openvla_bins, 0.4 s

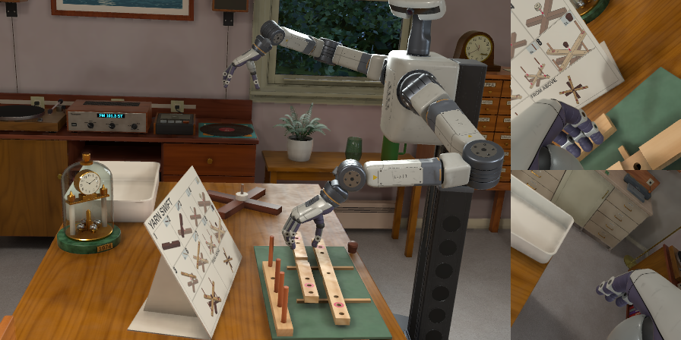R -51 -314 2243, -5 95 30, -100 -6 2, 96, tips 15 -12 123, 21 106 124, 4 106 125, -13 107 122, -28 104 102. L 126 189 1584, -4 95 31, 100 5 0, 42, tips 15 -18 125, 21 -75 126, 4 -75 125, -13 -76 122, -28 -78 109. Base. Camera 747, 5 -95 -30

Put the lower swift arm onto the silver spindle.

128 128 128 128 128 128 255 128 128 128 128 128 128 128 128 128 128 128 128 128 128 128 128 151 128 129 127 127 113 128 128 128 128 128 128 128 128 128 128 128 128 128 128 128 128 128 128
